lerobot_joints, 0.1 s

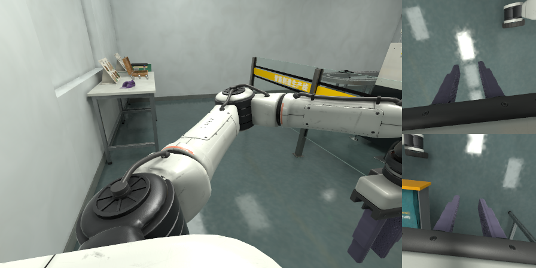R joints 107 47 -98 84 -79 96 -53, 518 -290 354, 0 0 -100, 100 0 0, 41. L joints 101 56 -90 106 99 -97 -39, 440 268 331, -1 0 -100, -100 0 1, 41. Torso joints 336. Base. Head 80 26. Camera 86 90 691, 16 89 -44, 98 -18 0
{"right_j1.pos": 107.0, "right_j2.pos": 46.7, "right_j3.pos": -98.1, "right_j4.pos": 83.7, "right_j5.pos": -79.0, "right_j6.pos": 95.6, "right_j7.pos": -53.2, "right_grip.pos": 32, "left_j1.pos": 100.8, "left_j2.pos": 55.7, "left_j3.pos": -89.9, "left_j4.pos": 105.7, "left_j5.pos": 98.7, "left_j6.pos": -97.1, "left_j7.pos": -39.4, "left_grip.pos": 32, "t1.pos": 335.5, "forward.pos": 0.0, "left.pos": 0.0, "turn_left.pos": 0.0, "pan.pos": 79.5, "tilt.pos": 25.8}

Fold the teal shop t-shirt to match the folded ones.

{"right_j1.pos": 107.0, "right_j2.pos": 46.7, "right_j3.pos": -98.1, "right_j4.pos": 83.7, "right_j5.pos": -79.0, "right_j6.pos": 95.7, "right_j7.pos": -53.2, "right_grip.pos": 32, "left_j1.pos": 100.8, "left_j2.pos": 55.7, "left_j3.pos": -89.9, "left_j4.pos": 105.8, "left_j5.pos": 98.7, "left_j6.pos": -97.1, "left_j7.pos": -39.6, "left_grip.pos": 32, "t1.pos": 335.5, "forward.pos": 60.0, "left.pos": 0.0, "turn_left.pos": -0.1, "pan.pos": 79.5, "tilt.pos": 25.8}
